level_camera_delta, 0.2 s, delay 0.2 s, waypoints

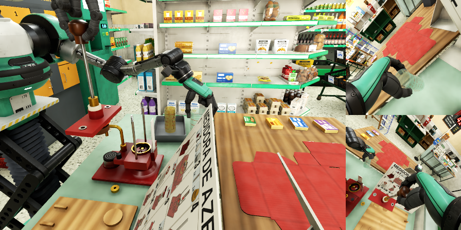R -178 8 402, 0 100 0, 99 0 -16, 18, tips 16 29 124, 23 62 125, 6 63 125, -10 43 56, -22 42 51. L 92 285 615, 1 100 0, -94 1 34, 50, tips 15 -8 125, 24 -74 125, 6 -74 125, -10 -42 56, -22 -42 51. Camera 1255, -1 41 91, 100 1 0

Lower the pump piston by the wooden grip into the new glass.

R500498499500500500486t501510498i499494498m500493497r500500500l501499500 L500498499500500501485t500481498i499510498m500510497r500500500l500500500
